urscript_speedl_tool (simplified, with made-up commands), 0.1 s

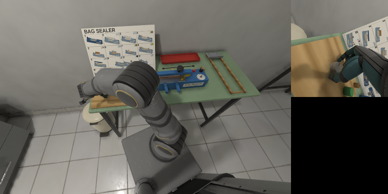R -248 572 399, 26 96 10, -36 0 93, 26, tips 13 12 104, 13 66 106, 5 36 62. Base. Head -25 57. Camera 1373, 0 84 54, 100 0 0

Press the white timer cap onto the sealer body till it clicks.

speedl(in_tool([-0.001, -0.006, -0.007, 0.04, 0.69, -0.21]), a=5)
rq_move(172)
set_thumb([0.000, 0.000, 0.000])
set_index([0.000, 0.000, 0.000])
set_middle([0.000, 0.000, 0.000])
set_base([0.000, 0.000, 0.00])
set_head([0.00, 0.00])
